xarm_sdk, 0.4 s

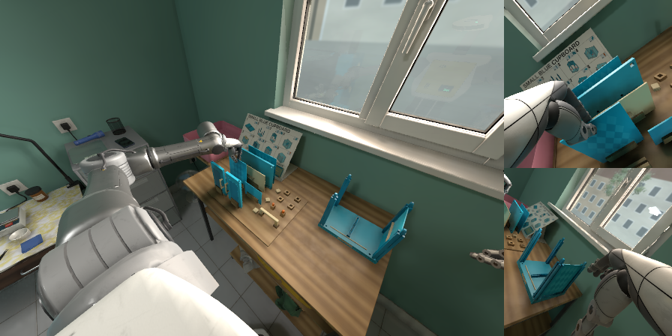R 561 -264 262, 34 24 -91, 74 52 42, 104, tips 9 -10 133, 25 112 135, 6 113 135, -11 113 131. L 588 581 181, 9 -1 -100, -100 4 -9, 0, tips 18 -44 134, 18 -57 136, 7 -47 70, -11 -44 62. Base. Head 42 39. Camera 118 58 702, 58 51 -64, 66 -75 0
right.set_servo_cartesian([561.0, -264.1, 262.0, 155.0, -0.1, 125.0])
right.set_gripper_position(850)
right.move_thumb(8.7, -10.1, 133.0)
right.move_index(24.9, 112.4, 134.9)
right.move_middle(6.5, 112.8, 135.3)
right.move_ring(-11.4, 113.2, 131.3)
left.set_servo_cartesian([587.7, 581.5, 180.8, -174.8, -0.2, -92.3])
left.set_gripper_position(0)
left.move_thumb(17.5, -44.3, 133.9)
left.move_index(18.0, -57.3, 135.7)
left.move_middle(6.6, -47.1, 69.8)
left.move_ring(-10.6, -44.3, 61.9)
base.move(0.0, 0.0, 0.0)
head.move(41.6, 39.4)

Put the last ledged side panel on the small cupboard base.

right.set_servo_cartesian([560.9, -264.0, 262.2, 155.0, -0.1, 125.0])
right.move_thumb(8.8, -9.9, 133.1)
right.move_index(24.9, 112.2, 134.9)
right.move_middle(6.5, 112.7, 135.4)
right.move_ring(-11.4, 113.0, 131.4)
left.set_servo_cartesian([588.1, 581.2, 212.4, -174.7, -0.2, -92.3])
left.move_thumb(19.6, -66.3, 124.7)
left.move_index(21.9, -34.8, 125.5)
left.move_middle(6.6, -48.2, 67.7)
left.move_ring(-10.6, -45.8, 60.7)
